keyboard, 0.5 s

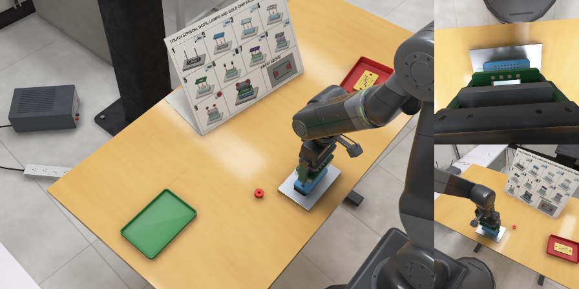R 248 998 687, 0 100 0, -65 0 -76, 98. Base. Camera 1863, 0 80 60, 100 0 0

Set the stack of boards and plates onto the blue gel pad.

> f13 x9
